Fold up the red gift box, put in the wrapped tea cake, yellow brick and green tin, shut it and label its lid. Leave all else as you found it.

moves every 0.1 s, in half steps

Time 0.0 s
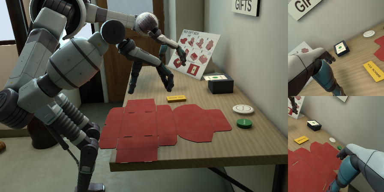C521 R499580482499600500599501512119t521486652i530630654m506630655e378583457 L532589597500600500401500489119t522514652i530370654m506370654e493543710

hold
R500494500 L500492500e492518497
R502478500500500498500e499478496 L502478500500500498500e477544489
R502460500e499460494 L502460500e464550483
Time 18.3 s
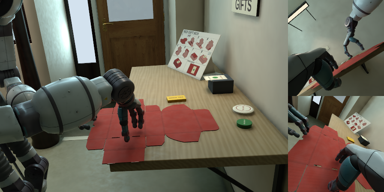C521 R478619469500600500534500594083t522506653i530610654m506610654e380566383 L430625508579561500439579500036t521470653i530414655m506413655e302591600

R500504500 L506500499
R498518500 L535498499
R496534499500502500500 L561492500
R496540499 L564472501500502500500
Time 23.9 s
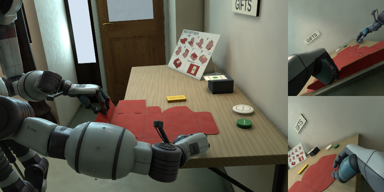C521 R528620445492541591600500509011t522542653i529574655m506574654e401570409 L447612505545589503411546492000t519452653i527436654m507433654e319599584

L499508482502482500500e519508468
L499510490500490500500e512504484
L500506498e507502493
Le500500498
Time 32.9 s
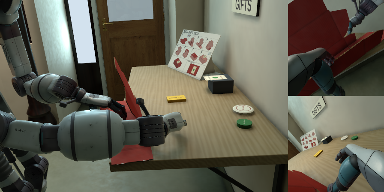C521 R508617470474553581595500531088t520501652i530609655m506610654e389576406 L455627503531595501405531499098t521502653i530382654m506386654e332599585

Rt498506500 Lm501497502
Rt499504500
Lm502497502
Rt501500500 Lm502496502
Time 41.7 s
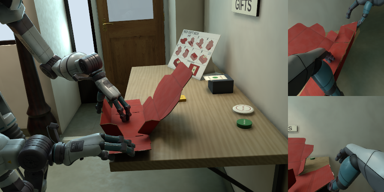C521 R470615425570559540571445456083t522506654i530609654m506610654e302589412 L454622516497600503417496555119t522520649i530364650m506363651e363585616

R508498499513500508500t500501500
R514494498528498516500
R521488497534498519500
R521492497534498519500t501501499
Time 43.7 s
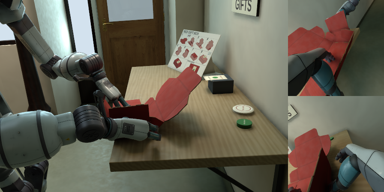C521 R487613456506556583597517481092t520501653i530614655m506614654e349578385 L455623516497600503417496556119t522521648i530365651m505361651e363585616

R529496520514478528500t505492499i500505500m500506500 L506528497i500508503m501512504
R531496521512476528500t504490499i500507500m500508500 L506528497510504518500i500508502m501512503
R529498522512476528500t504487498i499509500m500510500 L506530497i500504500
R529496524513476526500t503486497m500510500 L504530499i500504500
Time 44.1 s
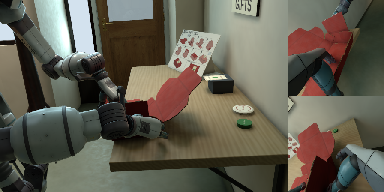C521 R492611460482546587593537500114t523489652i530623655m506623655e367575387 L457622514496600504418494557119t522521648i530377656m505370652e366585614

R520500531513472522500t502487496i500509498m500510499 L502532498508502517500i500505499
R515502534512470516500t501498499i500501500m500499500 L504532499i500505499m501505503
R511506536512468514500t500503500m500497500 L506532499510502518500m501507502
R509506534512472514500t499506502i501498501m500499500 L506534497i500508500m501509502
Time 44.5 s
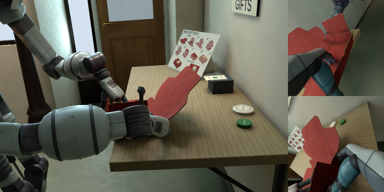C521 R493610466460534585586547522119t524480649i529630653m506627654e382573395 L459622513495600504419494558119t522522648i530381655m505376653e368585613

R500502526510482516500t498509503i501500500m500498500 L505534497510504516500i500510500m501511502
R492500511506494515500t499512504m500495500 L504534499i500505500m501512501
R488498502504500515500t500513503m500491500 L502534498512502516500i500506500m501507501
R486500500502500514500m500490500 L502534498i500505500m501506501
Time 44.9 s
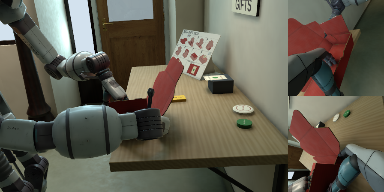C521 R492610470450524583578553532115t521490653i530628654m506623654e388573399 L461622512494600504420493559115t522522648i530388654m505385653e371585612

R488500500502502516500t500507500m500499500 Lm501506501
R488500502504502517500t501505500m500501500 L495536503510502514500m501506501
Rt501505500 Lt500487504i500508501m501504501
Rt501505501i500497501m499495501 L493534505t500476506i500515501m501507501
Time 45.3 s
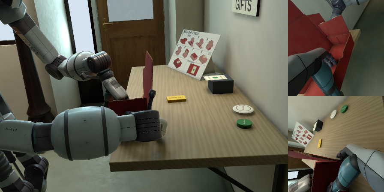C521 R489609470449517584574559532108t520498653i530627654m507625653e387573398 L462622512493600505420492559109t522519649i530391654m505388653e372585611

R500502502t501505501i500496501 Lt500468506i500521500m501510501
Lm501509500
Lt500475503i500529497m501515499
Lt500479502i500530497m500513499
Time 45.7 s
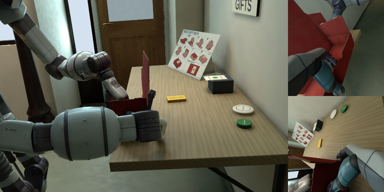C521 R489609470449517584574559533102t521501654i530623655m507624654e387573398 L462622511493600504420492559073t523492655i529396654m506400654e372585611

Lt499483501
Lt499490499i500511499
Lt498499499i500498501m500500501
R499500508494510499500 Lt498506499i500492502m500498502
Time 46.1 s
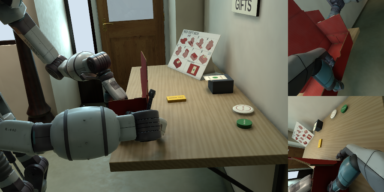C521 R489609470449517584574559532102t521502654i530623655m506624654e387573398 L460623512491599507420488559048t524484656i529423652m506409651e373585610

R498496516486522496500 Lt498510499i500489502m500496502
R496494518481526489500t501503500i500499500m500494500 L499526506t498511499i500487503m500494503
R493496519482526481500 Lt498509499i500486503
R494504517485520474500t503503500i500499500m500495500 Lt499502499i500491503m500498503
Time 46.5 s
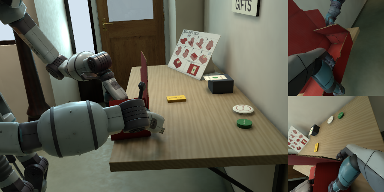C521 R489608472463530588581556515098t519503653i530622655m506619654e378574393 L461623512490599508421487559060t522497655i529422651m506409651e374585610

R492514515488514470500t503505500i500498500m500496500 Lt499500499i500491503
R495520509484510470500t502506500i500496500m500496500 Lt499500499i500476503m499485503
R497522508480510471500t500508500i500496500m500496500 Li500471503m499483503
R497518508476510472500t499509500i500495500m500496500e468500483 Lt500494500i500475503m499489503
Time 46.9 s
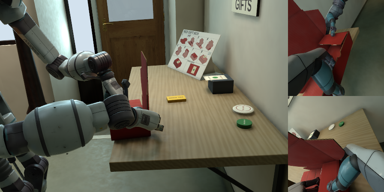C521 R488610474477545586592540503091t524505653i530618655m506614654e369576390 L460622512490599508421487560064t521497653i530418652m506407651e374585610

R499518510473512476500t498511500i500495500m500495500 Li500471502m499486503
R501516506480510483500t497512500i500495500m500495500 Lt500496500i500467502m499483503
Rt496512500i500495500m500494500 Li501464501m499481503
Rt496512500i500495500m499493500 Li501463500m499480503
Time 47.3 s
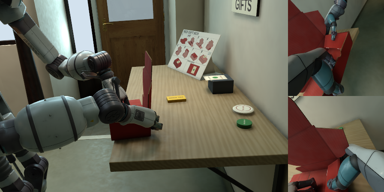C521 R488612475487558581595530494080t526512653i529612655m507612654e365576388 L460622512490599507421488560067t522492653i530409653m506399652e373585611

Rt497512499i500494500m499492499 Li501462498m500481503
Rt497513499i500494500m499491499 Li500463497m500483503
R506504499500500500500t498512499i500494500m500489500 L506504499500500502500i500467497m500484503
Rt498513498i500493499m500488499 L504506499502500502500
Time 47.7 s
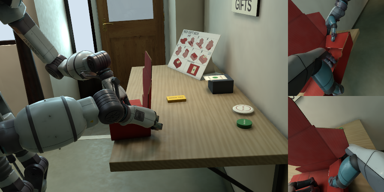C521 R488612475488558581595529493068t525520653i529605655m506610654e365576388 L460621512491599506421490560084t522492653i530382653m506392654e372585612

Rt497513498i500493499m500487499 Li500505502
Rt497514498i500492499m500486499 Li500521504m499494500
Rt497515498i500492500m500486499 Li500522503m499496500
Rt497515497i500491499m500485498 L500510502i500514501m499498500
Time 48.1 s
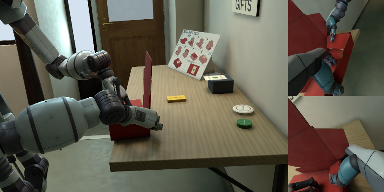C521 R489612474488557581595529493051t527529652i529598655m506604655e365576388 L461621512492600506421490560087t521492653i530386654m506384655e373585611

R495504503t496510498i500493499m500486498 L500516502503500506500m499500500
R493506505496498499500t495503500i500498500m500489499 L497534504509498511500m499501500
R491506507494496499500t495499500i500501500m500491499 L495548505510498514500i500501500m499502501
R491506507t495496500i500503500 L493550507510498514500m499503502
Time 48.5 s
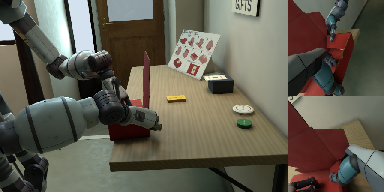C521 R488612474489557581595529492046t527533652i529596655m505602655e365576388 L461621512491599507421488560085t522494653i530392655m506386654e374585610

Rt494494501i500503500m501491499 Lt499496500m499504502
Rt494493501m501491499 Lm499504502
Rt494493501i500502500m500491499 L492548511t499496500m499505502
R495506507492500501500m500492499 Lm499506503
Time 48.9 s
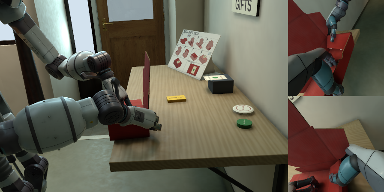C521 R488613474489557581595529493052t527529653i529600655m506603655e364576388 L461621511492600506420490560082t522493653i530393654m506387654e373585611

R492506503486512500500t494489500i500505500m500497499 Lt499497500i500498501m499507503
R490506497482524499500t494491500i500499500m500494499 Lt499497500m499508503
R489504492478532499500t495489500i501500500m499497499 L492546511m499509502
R491502489476534501500t495487500i500503500m498499499
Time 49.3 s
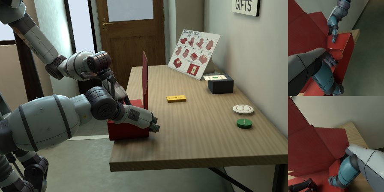C521 R487614473500564577593528477064t525520653i530601655m507606655e359579389 L461621511493600505421491560081t521492653i530394655m506387654e373585611

R494500485476534501500t495484500i500508500m498503499 Li500497500m499510502
R494498487474534500500t494492500i500501500m498494499 Li500496500m500511502
R493500493471530502500t494493499i500502500m499498499e489526539 Lm500512502
R492500499471528506500t494496499m500501500e502522541 Li500495500m500513502
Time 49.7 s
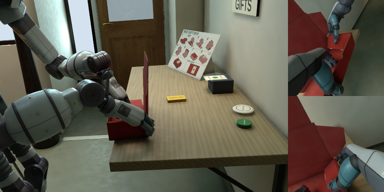C521 R485614470515576564585524452079t523507653i530606655m505605654e354584397 L461621511493600505421491560080t521492653i530394655m506388654e373585611

R492502501469526508500i500502500
R490502503469526506500t498500500i500497500m501497500 Lt499498501i500494500m499514502
R487502504472526500500t500505500i500498500m501499500 Lm499515502
R487504506475526494500t501513501i500494500m500497500 Li500493500
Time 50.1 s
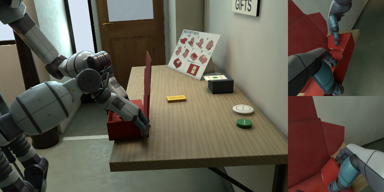C521 R482615470522587545573516434080t522505653i530605655m506605654e355589406 L461621511493600506421491560080t521492654i530395655m506388654e373585611

R484506510475526488500t501524499i500487499m500494499 Li500492500m499516502
R484506510478526485500t501524499i500487499
R486510510483530490500t501529496i500484498m500492499e487522553 Lm499517501
R489510509488534498500t500518497i500493499m500496499e500522561 Lt500497500i500492499m499518501
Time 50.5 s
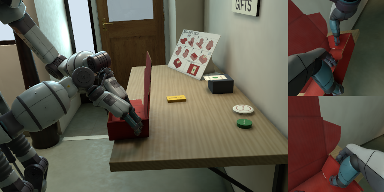C521 R479616471534590529563501422052t524524653i530592654m506600653e351594416 L461621511493600506421491561081t521492654i530393655m506389655e373585611

R491514507493536507500t500515497i500494499m500497499e511520568
R489516507497536510500i500493499m500498500e512518570
R485522506496534512500t499518495i500480496m500486499 Lm501504500
R483526506496528512500t499517495i500479495m500483498 Lt499499499m501500500
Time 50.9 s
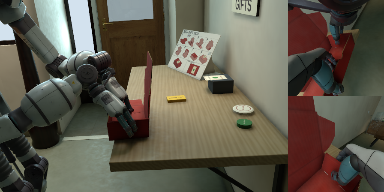C521 R475619471535592515539500408025t525543650i530584653m506591653e353597429 L461621512491599505421490560072t522490654i530391654m505404655e373585611

R490520503497516508500t498513496 Lt499500499m501497500
R494516497t497513496i499477493m500490499 Li499496501m500495500
R499514494t496513496i499475493m500493500 Lm500492501
R499514490t495515495i499474492m500493499 Lt499501500i499497501m500490501
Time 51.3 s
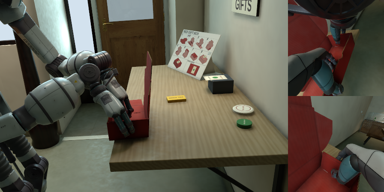C521 R474620471534593511532500405013t528546649i531581653m506576651e354598433 L461621512491599504421490560074t521490653i530390654m506402654e373585611

R499514490t497521492i498477493m500494499 Lt500501500i499498501m500490500
R499516490i498478493m500494499 Lm500489500
R500516488 Li499499502m500489501
R500516484 Li499500502m501491501
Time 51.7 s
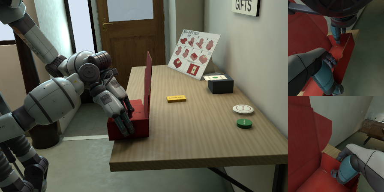C521 R474619470534593512532500405011t529544650i530579654m506573652e353598432 L461621512491599504421490560078t521491653i530390654m506394654e373585611

R501516482 Lt500501500m501492501
R502516482 Li499501501
Li498501500
R502516484t495525490 Li498502500m500495501
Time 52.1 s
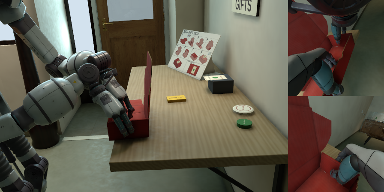C521 R474619470534593512532501405011t530543651i530576653m506571652e353598432 L460621512491600504421491560081t521492653i530390655m506391654e372585611

hold
Li498503500
Lm500495501
hold
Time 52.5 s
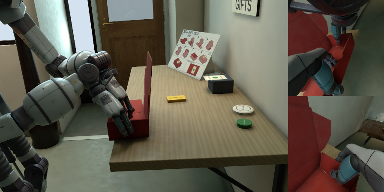C521 R474619470534593512532501405011t531542651i530576653m506571651e353598432 L461621512491600504421490560080t521492653i530390654m506392654e373585611

Li498504500m499495501
Li498504501
hold
Li498505501m500495502
Rt496517494i499489496m500499499
Rt499504499i500497499m500499500 L497548508
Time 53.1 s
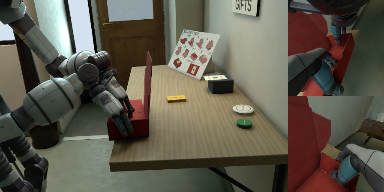C521 R473619469534593512532501405011t531541651i530575653m506571651e353598432 L461621512491599505421490560080t521492653i530391654m506392654e373585611

R502518486t500499500i500501500m500501500 Li499506501
R501518494 Lm500494502
R498516502500502502500
R497512510t497503499i500502500m500501500 Lm500493502
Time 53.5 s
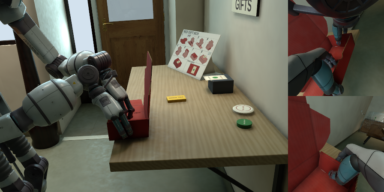C521 R472621469534593512531501405016t533538652i530576653m506572651e352598432 L461621511491600505421490560078t521492653i530392655m506394654e373585611

R496510512t497500499i500504500m500504500 Li499505501
R496508514498502500500t494494501i500509501m500511502e499500504 Lm500492502
R496508512t490488502i500512501m500515503 Lm500491502
R499508508t488487502i500512501m500515503 Lt501500501
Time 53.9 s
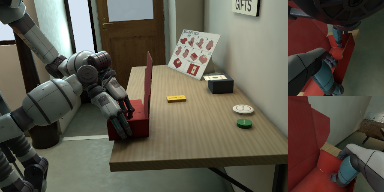C521 R471621471534593511530500405037t525529653i530589654m506585654e351598433 L461621511491600505421490560079t521492653i530392655m506394655e373585611

R502508502t492499500i500502500m500503501
R505506497t499518497i500488498m500493499 Li499505500
R505506493t503532492i500478496m501487497 Lm500490501
R503506490t504536488i500478494m501487496
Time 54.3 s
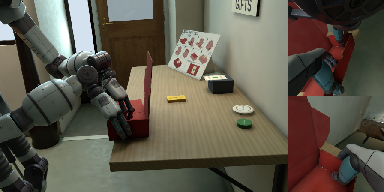C521 R471622471534593511530500405017t522543650i530581653m506579652e351598433 L461621511491599505421490560080t522493654i530392654m506394654e373585611

R503504492t501516495i499486496m500495498
R503504490500500502500t501516495i499484495m500496499 Li499506501
R503502492t501511497i499484495 Lt499499500m500489502
R503504490t501515494i500484494m500497499 Li498506501
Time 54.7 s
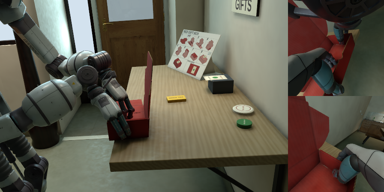C521 R471622470534594511530500405006t523549649i529576652m506573651e351598432 L461621511491599505421490560080t522492654i530392654m506393654e373585611

R504504488
R504504486t501521492i500482494m500494500 Lt499498499
R504504486m500495500
Rt501524491i499482494m500495500 Li498507500m500489501
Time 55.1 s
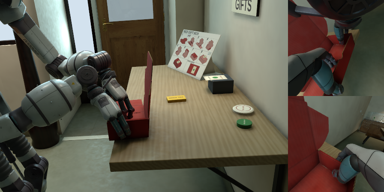C521 R471621469534594511530500405004t523547651i530573653m506569651e351598432 L461621512491600505421490560078t521491653i530391655m506393654e373585611

Rt501526490 Lm500489502
Rt500526489 Lt500501500i498508501m500488502
Rm500497498 Li498508501
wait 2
Li498509500
Rt499526489
hold
Rm500496498 Lm499487502
Rt499523490i501485494m500497498
Rt499511496i500493497m500499499 Li498509501
Rt500499500i499500500m500501500 Li498510501
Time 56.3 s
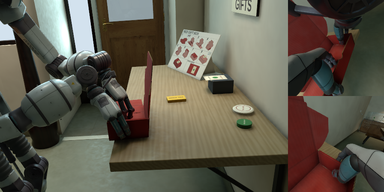C521 R471621469534593511530500405005t523545651i529573653m506568651e351598432 L461621511492600505421490560079t521491653i530391655m506393654e373585611

Ri499501500 Lm500486502
hold
R505508495t499502499i500502500m500502500
Rt499501499i500503500m500503500
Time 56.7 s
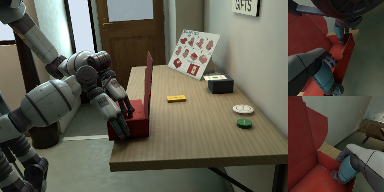C521 R471621468534593511530500405010t524542652i528574653m506570651e350598431 L461621511491600505421490560079t521491653i530392655m506393654e373585611

Rt498501499i500502500
Li499510500
R506500501500494500500t497496500i500504501m500507502 Lm500485501
R507488509500488500500i501504501m500506502
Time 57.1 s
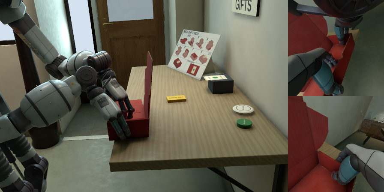C521 R471621468534593512533500405017t523539652i528578653m506575652e350598431 L461621511491600505421490560079t521492653i530392654m506393654e373585611

R511466506500480498500t497491501i501507501m500509502
R519442497501478494500t499495501i501504501m500505502e510488455
R520442489506474489500t500494501i500507501m500507501e501484437 Li499511501
R518458490510470483500t500499501i500503501m500503501
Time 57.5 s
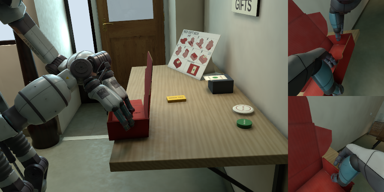C521 R474610468537591519548499412032t521532653i529585655m506584654e352596423 L461621511491600505421490560079t521492653i530392655m506392654e373585611

R514474490515468482500t500496500i500505500m500505500 Lm500485502
R515476492517466480500t500499500i500501500m500501500 Lm500486502
R520482489518466484500t500496500i500504500m500504500 Lt500500501
R522492487520466489500t500499500i500502500m500501500
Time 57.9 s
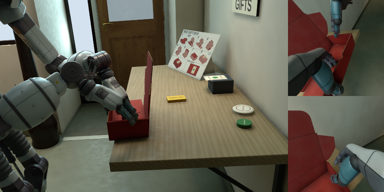C521 R477604467541583538567502425039t521529653i529589655m506587654e346591408 L461621511492600505420490560080t521492653i530392655m506391654e373585611

R527500484523466495500t500496500i500505500m500504500e494458414 Li498511500m500487502
R527508482524466501500t500499500i500501500m500501500e506452412
R531512480525466506500t500496500i500504500m500504500e518448416 Lm500488502
R531516480525466508500t500493500i500506500m500507500e523444420
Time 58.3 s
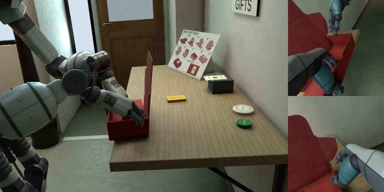C521 R481604465528575559582513444046t521526653i529593655m506591654e347583392 L461621511492600505420490560080t521493654i530392655m506391654e373585611

R531516480525466508500t501490500i500509500m500510500
R531514480525466508500t501489500i500510500m500510500 Lt500499499
R527516482525466508500t500489500i500511500m500510500 Lm500488502
R527516484523466507500t500492500i500507500m500507500 Lt500499499
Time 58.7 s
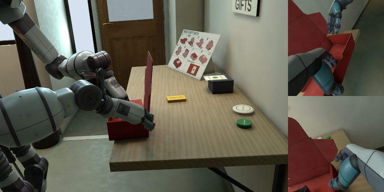C521 R485605463509565576592524468072t521512653i529606655m506604654e355571378 L461621511492600505420490560079t521492653i530393655m506391654e373585611

R524518487523466507500i500502500
R524518489525468508500e545468482 Li499510499m500488502
R521518491525468510500e544490504 Lm500489502
R521516495523468509500
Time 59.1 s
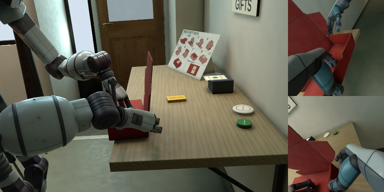C521 R488607461488551585595532494077t521509653i529606655m506606654e364564373 L461621511492600506420490560077t522491653i529397654m507391654e373585611

R515514522519474507500 Lt500500501
R507510553512486502500t500502500m500499500 Li499504501
R495506564507496495500t500503500i500497500m500497500 Li500503501m499490503
R485498546506502485500t500506500i500498500m500499500 Li500502501m498489503
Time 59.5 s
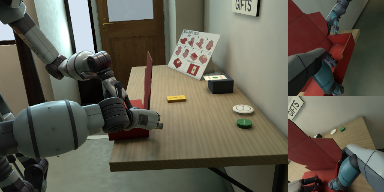C521 R488607470481544588595531505074t522512653i529605655m505606654e369568380 L461621511492599506420490560078t522492653i529397654m507391654e373585610

R478496525510504473500t500507500i500497500m500498500 Li500501501m498490503
R473498508513504467500t500506500i500497500 Li500500501
R480512501512504475500t500498500i500499500m500496500 Lm498491503
R490530501m501494500 Lt499499500i501499501
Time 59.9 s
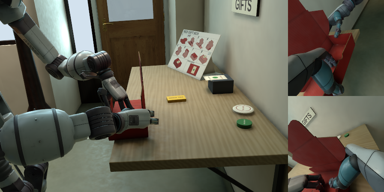C521 R484607472492541591599512503072t522516653i530607655m505609655e358573382 L461621511492599506421490560078t522492653i529397655m506391654e373585611

R497542504m501492500 Li501497500m498491503
R497550504i500499500m500496500 Li501496500
R498556502500500502500t496505500i500497500m499498500 Li501496500m497492503
R498558502t492512499i500494500m499496499 Li501495500
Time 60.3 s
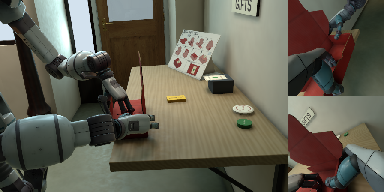C521 R484612472492540591599512503075t537513653i530606655m506609655e357576385 L461621512492599506421490560078t521491653i529396655m506390654e373585611

R497564504t489518499i500489500m499494499 Lm497493503
R497568506t485522498i499487499m500492499 Lt500501500i502494501m497494504
R497568508t481521499 Lm497495504
R495560509499500496500 Lm497496504
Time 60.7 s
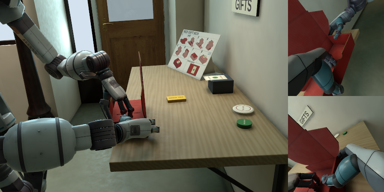C521 R484615471491540591599514504073t551514651i531605654m507609654e358577387 L460621512493600506421490560080t521492653i529394655m506388655e373585611

Li502494500m498497503
Li502494499m498498503
Rt473519501i498489500m499493500 Lm498499503
R498532512 L503552508i502494499
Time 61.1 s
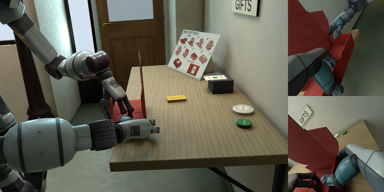C521 R484615471491540591599514504073t552514651i531606655m507609654e358577387 L460621512493600506421491560081t521492653i530392655m505389654e372585611

R501504510 L503556508m498500504
R507478509t474521500e491494489 L501558508m498500504
R511458506t477521499i500486499m500491499 Lm498499504
R506518497500500502500 L506506501500500502500i501492501
